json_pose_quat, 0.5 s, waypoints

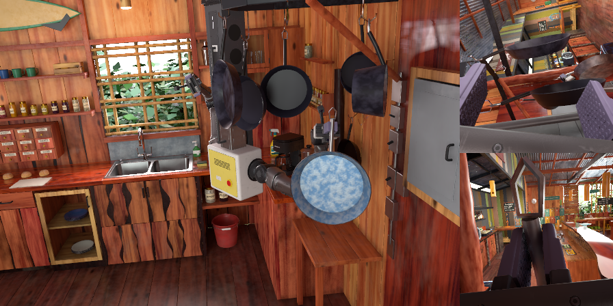R -86 -776 984, -49 -75 45, -80 59 10, 16. L -167 111 1095, -54 -84 -3, 32 -18 -93, 94. Base. Camera -1238 -1716 1352, 55 78 -30, 80 -59 -7
{"right": {"position": [-0.086, -0.776, 0.984], "rotation": [0.770, 0.276, -0.447, 0.361], "gripper": 0.016}, "left": {"position": [-0.167, 0.111, 1.095], "rotation": [0.067, -0.328, -0.636, 0.695], "gripper": 0.094}, "base": [0.000, 0.000, 0.000]}

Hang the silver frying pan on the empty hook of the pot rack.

{"right": {"position": [-0.214, -0.731, 1.122], "rotation": [0.789, 0.244, -0.464, 0.320], "gripper": 0.000}, "left": {"position": [-0.167, 0.110, 1.095]}}
